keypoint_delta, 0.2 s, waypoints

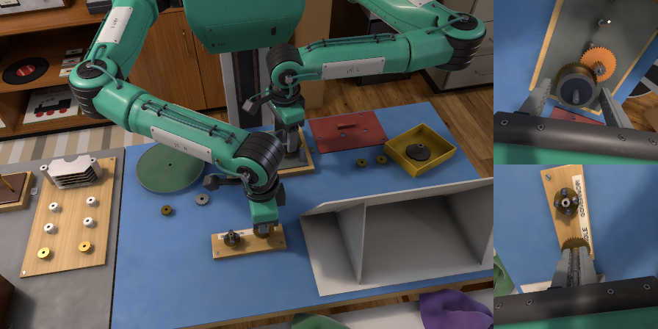R -18 715 451, -1 100 1, -13 -1 99, 11. L 43 708 697, 0 100 0, -37 0 93, 70. Base. Camera 784, -5 76 65, 100 7 0

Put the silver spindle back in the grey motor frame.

R501468505498500512501500489 L500468501 B500500500
